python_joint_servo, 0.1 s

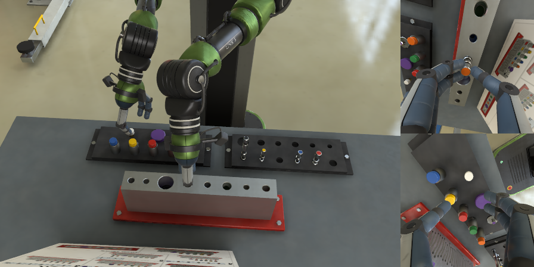R joints -4 -14 107 -21 -58 -147, 437 -232 105, 0 0 -100, -91 41 0, 55, tips 0 -36 146, 12 35 147, -12 35 147. L joints -31 33 58 -25 -63 -135, 637 -69 171, -5 -1 -100, 99 13 -5, 8, tips 0 13 145, 12 -12 146, -12 -12 147. Torso joints 762. Base. Camera 1093 -9 861, -64 -4 -77, -7 100 0
right.servo_j([-0.063, -0.244, 1.862, -0.362, -1.005, -2.558])
right.gripper.move(0.055)
right.move_thumb(0.000, -0.036, 0.146)
right.move_index(0.012, 0.035, 0.147)
right.move_middle(-0.012, 0.035, 0.147)
left.servo_j([-0.540, 0.572, 1.019, -0.439, -1.096, -2.365])
left.gripper.move(0.008)
left.move_thumb(0.000, 0.013, 0.145)
left.move_index(0.012, -0.012, 0.146)
left.move_middle(-0.012, -0.012, 0.147)
torso.move(0.762)
base.move(0.000, 0.000, 0.000)

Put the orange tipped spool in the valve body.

right.move_thumb(0.000, -0.037, 0.146)
right.move_index(0.012, 0.036, 0.147)
right.move_middle(-0.012, 0.036, 0.147)
left.servo_j([-0.540, 0.581, 0.950, -0.454, -1.040, -2.334])
left.gripper.move(0.000)
left.move_thumb(0.000, 0.008, 0.143)
left.move_index(0.012, -0.008, 0.145)
left.move_middle(-0.012, -0.007, 0.145)
